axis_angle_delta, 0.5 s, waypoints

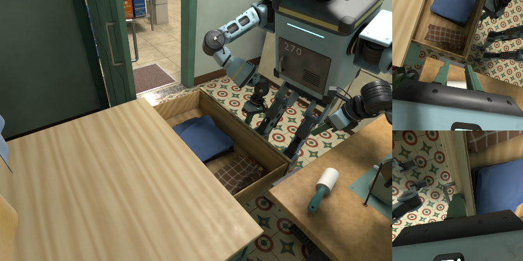R 312 -63 122, 25 -1 -97, 97 -7 25, 0. L 424 299 412, 3 -47 -88, -100 -3 -1, 37. Base. Camera 1168 518 974, -49 -55 -68, -77 63 4

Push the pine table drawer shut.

right position: 5.0 -0.3 -0.1; rotation: -0.11 -0.99 0.00 6.3
left position: 0.0 0.0 0.0; rotation: -0.04 1.00 0.08 0.1
base: 0.0 0.0 0.0
